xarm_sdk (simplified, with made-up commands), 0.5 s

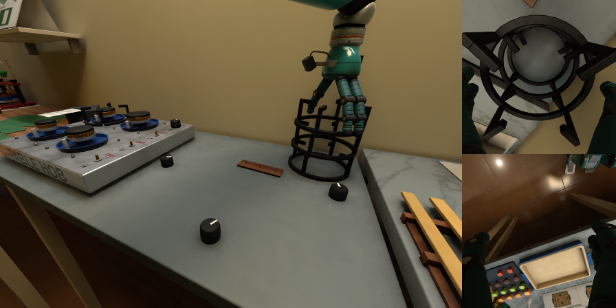R 238 -435 274, 0 0 -100, 0 100 0, 126, tips 0 -75 146, 12 74 147, -12 74 147. L 633 203 127, -2 -1 -100, 64 77 -2, 126, tips 0 87 138, 12 -86 139, -12 -86 140. Base. Head 45 26. Camera 173 65 241, 63 64 -44, 71 -71 0
right.set_servo_cartesian([237.5, -434.7, 273.9, 179.8, 0.3, -179.9])
right.set_gripper_position(850)
right.move_thumb(0.0, -74.9, 145.6)
right.move_index(11.5, 73.7, 146.7)
right.move_middle(-11.5, 73.7, 146.7)
left.set_servo_cartesian([633.0, 203.4, 127.0, -179.1, -0.4, 140.0])
left.set_gripper_position(850)
left.move_thumb(0.0, 86.7, 137.8)
left.move_index(11.5, -85.6, 139.5)
left.move_middle(-11.5, -85.6, 139.5)
base.move(0.0, 0.0, 0.0)
head.move(45.1, 26.0)

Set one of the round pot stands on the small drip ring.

right.set_servo_cartesian([237.4, -434.6, 274.1, 179.8, 0.2, -179.9])
left.set_servo_cartesian([633.1, 203.4, 121.5, -179.1, -0.4, 140.0])
left.move_thumb(0.0, 78.0, 144.2)
left.move_index(11.5, -79.4, 144.2)
left.move_middle(-11.5, -78.4, 144.2)
head.move(44.9, 25.9)
